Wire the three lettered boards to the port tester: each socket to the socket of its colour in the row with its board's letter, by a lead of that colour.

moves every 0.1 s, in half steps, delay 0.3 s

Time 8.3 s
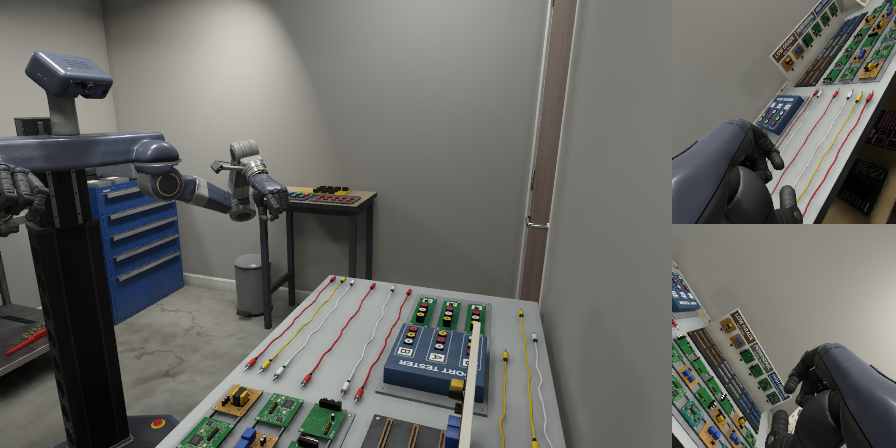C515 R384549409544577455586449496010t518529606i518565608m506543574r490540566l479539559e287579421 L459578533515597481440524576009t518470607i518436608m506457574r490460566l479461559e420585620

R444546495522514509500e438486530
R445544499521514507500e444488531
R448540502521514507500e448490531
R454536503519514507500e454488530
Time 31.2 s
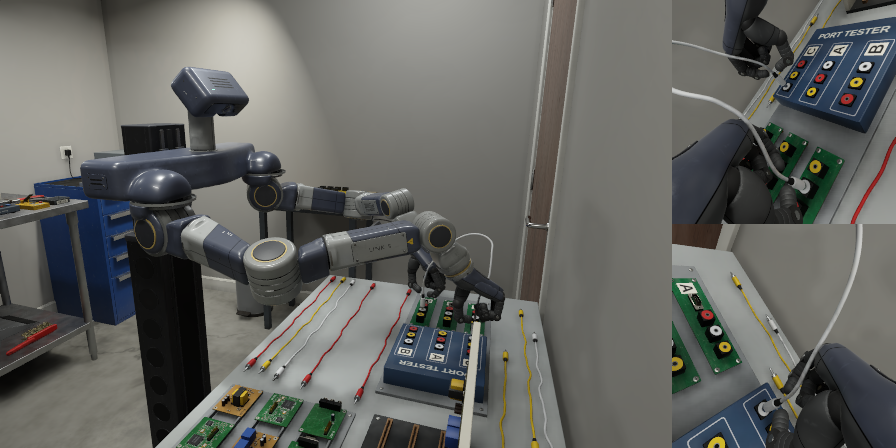C515 R574612457499600499598501518008t518530606i518564607m506543574r490540566l479539560e474572431 L556614498500600500435500576009t518470607i518436608m507456574r490460566l479461559e519579593

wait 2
R496502501499500498500t500505500i501495500 L497504499t500495500i501506500
R497506503 L497508499
R496504501501500497500i500495500 L496506501i501506500
Ri500495500 L496502501t500498500i501506500
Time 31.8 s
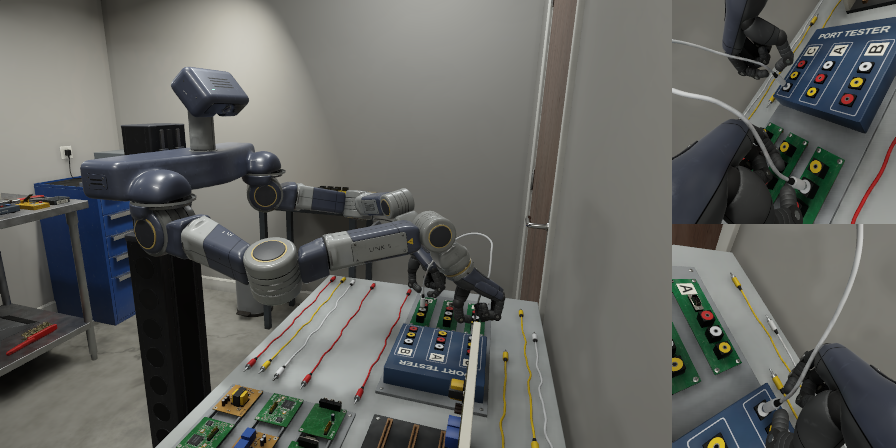C515 R574612457499600500598501518008t518530606i518563607m506543574r490540566l479539560e474573431 L556614498500600500435500576008t518470607i518437608m507456574r490460566l479461559e519579593

Rt500501500i500495500 Li500506499
R498500501t500502500i501495500 Lt499498499i500505499
R498502501t500502500i501495500 L498502501t500499499i500501499
R496506499t500499500i500499500 L498506501t500499498i501503498m500500499
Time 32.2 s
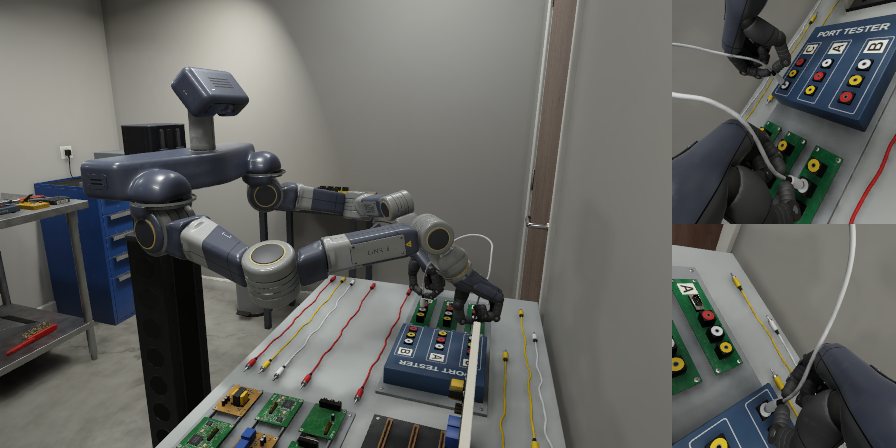C515 R574612457501600500598499518000t518535607i518557608m506543574r490540566l479539560e474573430 L556616498500600500435500576000t518465607i519444609m506456574r490460566l479461559e519580593

R496516499t500502498i500497498m500500499r500500499l500500499 L498514501t500496497i501505497m500500497r500500497l500500497e499502503
R496524499t501505497i501495497m500500497r500500497l501500497 L498522501i501506498
R495530498 L498528501m500500497r500500497
R497538497t501505499m500500497r500500497l501500497 L501536502m500500497r500500497l501499498
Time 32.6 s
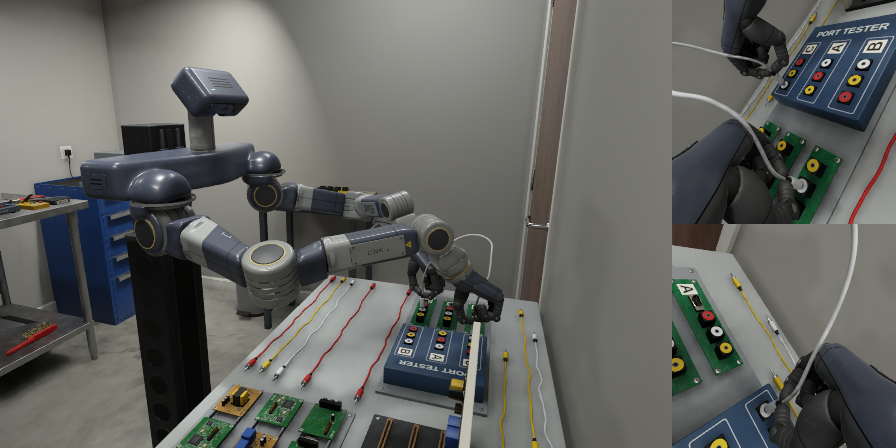C515 R574613457501600500598499518000t518535607i519554608m506543574r490540566l479539560e473574430 L556616498500600500435500576000t518465606i519447608m507456574r490460565l479461559e519580593

R497548497m500500497r500500497 L501546502m500500497l501499498
R497554497m500500497r500500497l500500498 L499550503t501496499m500500497r499500497l501499498
R497550499 L496546501m500500497r499500497l500500498
Rm500500497r500500497l500501498
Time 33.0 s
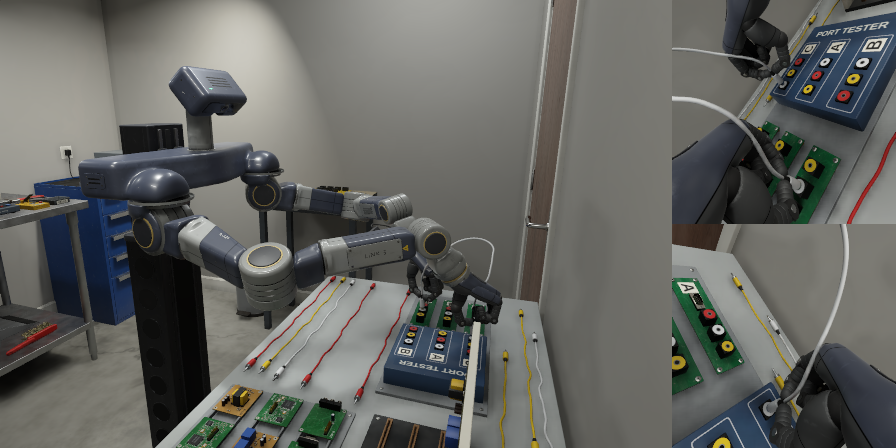C515 R574614457503600500598497518000t517536605i520554606m506543571r490540563l479539557e473575431 L556618498501600499435501576000t517465605i519446607m507456570r491460562l479460556e518581593

Lm500500497r500499498l500500498
R496546499498498507500m500500497r500501498l500501498
Lm500500497r500499498l500499498
Rm500501497r500501499l500501498
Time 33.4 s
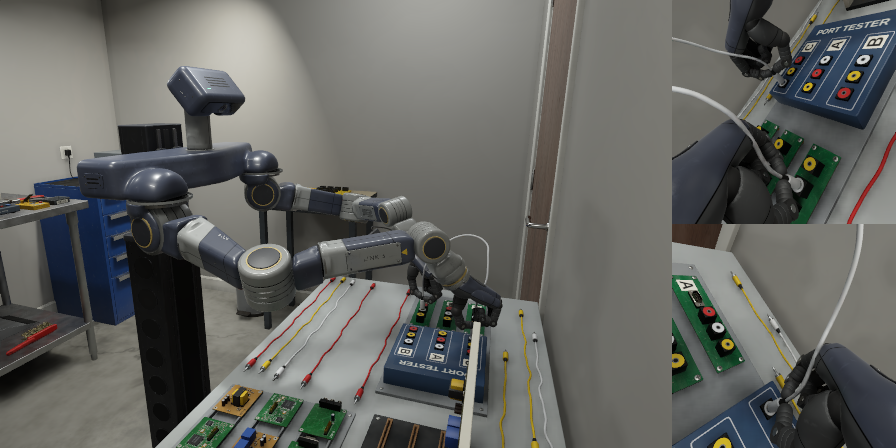C515 R574615457504600501598496518000t517536604i520555605m507544567r490540559l479540554e473576431 L556619498501600498435502576000t517464604i519445605m507456566r490460558l479460553e518582593

R496542499 L498542501
R496528499r499501499l500501499 L498526501m500499499r500498499
R496510499 L498508501
R496494499 L496492501
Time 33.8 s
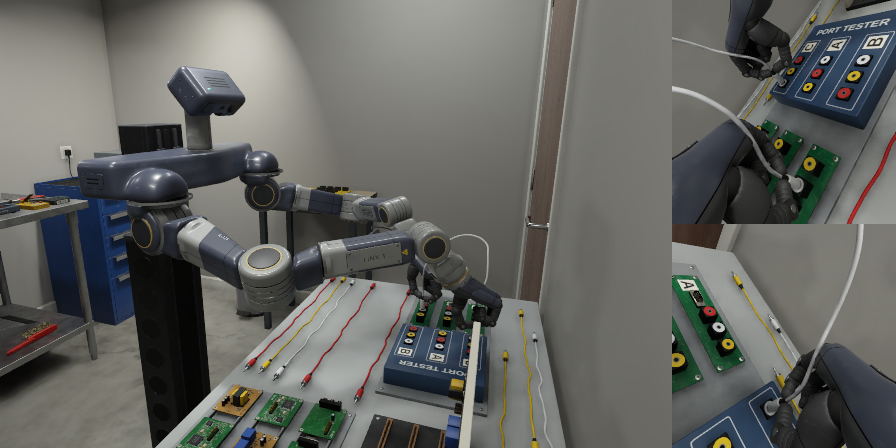C515 R574615457503600501598497518000t517536604i520555605m507544564r490541557l478541552e473576431 L556619498501600498435502576000t517464604i519445605m507456563r490459556l478459551e518582593

R496480499r500502499e501480497 L496478501e504482499
R494480500 L494478502e503478503
R492482503 Lm500500501e502488499
Rt500505498i500495498 Lr500500501
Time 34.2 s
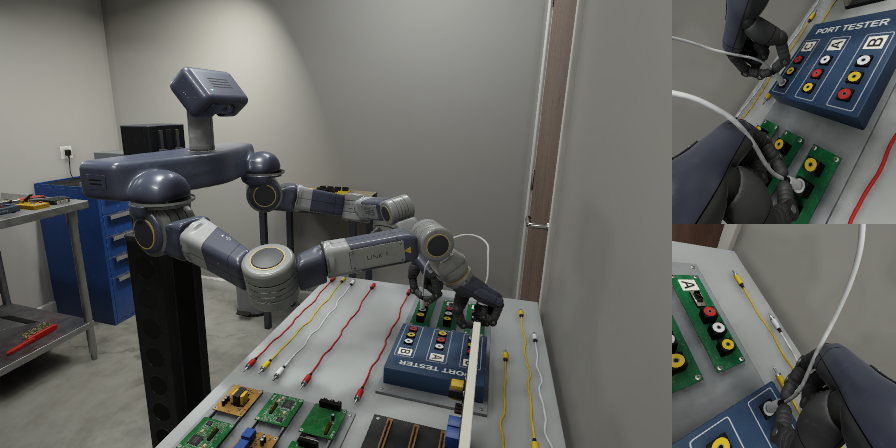C515 R574615457501600500598499518000t517536606i520554607m507545563r490541557l478542551e474575431 L556618498499600500435500576000t517465606i519447608m507455562r490457556l478459551e519581593

Lt501496499i501505497l500500501
Rt501504498i501494497 Lt501495498
Li501506496
L496494501l500500499
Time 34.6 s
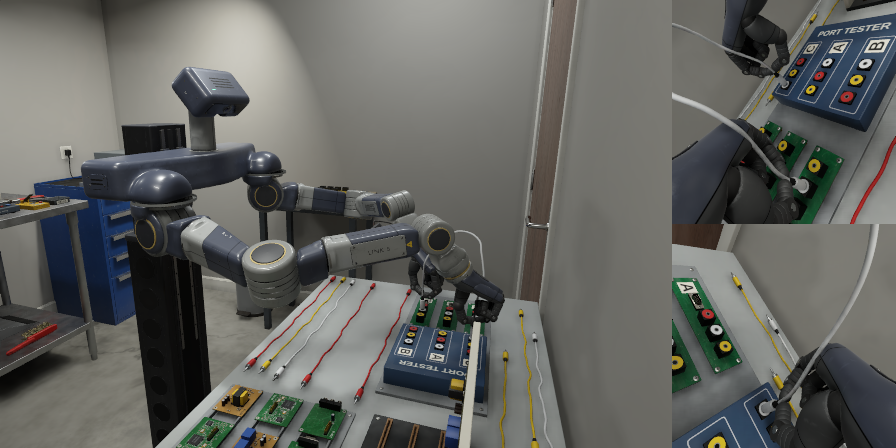C515 R574612457500600500598500518000t517538606i519553608m507545563r490543556l478542551e473573430 L556616498500600501435499576000t518464606i519448608m507455563r490457556l478459551e519579593

R492490496t501501498i501498497m500500502r500499502l500499501 L498488505t500498498i500502497m500501502r500501501l501501501
R488482491t500496500i499506498m500499504r500499504l501499502 L498480511t500503500i499493499m500502507r499500504l501502503
R481468483497502499500t500491501i499511499m500499509r500497507l501498507 L497468522501500497500t500508501i499488500m500501509r500501505l501502507
R469460479494504500500i499511500m500500507r500498507l500499505 L495462534505498496500i498488500r500502507
R445456477487508500500m500500505r500499505 L485458546511492494500t500505500i499493500m499500505
